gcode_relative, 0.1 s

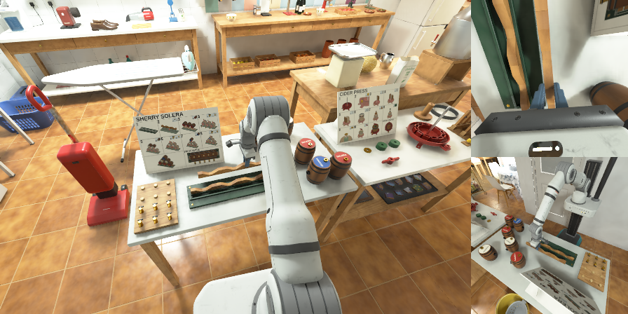R 707 -57 75, 1 0 -100, 100 8 1, 17. Base. Head -11 45. Camera 4 135 853, 69 -13 -71, -19 -98 0

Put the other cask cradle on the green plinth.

G91 G1 X-21.5 Y4.9 Z9.1 A0.0 B0.2 C-0.2 S0.3
